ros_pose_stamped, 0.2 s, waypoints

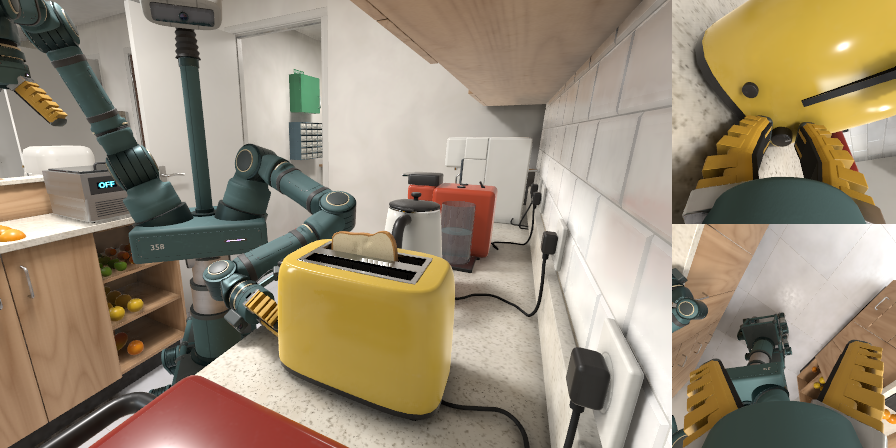R 460 -244 391, 0 0 -100, 0 -100 0, 87. L 647 170 45, 84 53 -14, 39 -39 84, 26. Camera 1177 112 377, -92 28 -26, 29 96 0
right_pose: {position: {x: 0.4598, y: -0.2443, z: 0.3908}, orientation: {x: -1.000, y: 0.000, z: 0.000, w: 0.000}}
right_gripper: {position: 0.0870}
left_pose: {position: {x: 0.6466, y: 0.1703, z: 0.0448}, orientation: {x: 0.534, y: 0.534, z: 0.639, w: 0.144}}
left_gripper: {position: 0.0262}

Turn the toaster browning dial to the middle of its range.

right_pose: {position: {x: 0.4600, y: -0.2444, z: 0.3907}, orientation: {x: -1.000, y: 0.000, z: 0.000, w: 0.000}}
left_pose: {position: {x: 0.6468, y: 0.1705, z: 0.0448}, orientation: {x: 0.535, y: 0.534, z: 0.639, w: 0.144}}
left_gripper: {position: 0.0134}
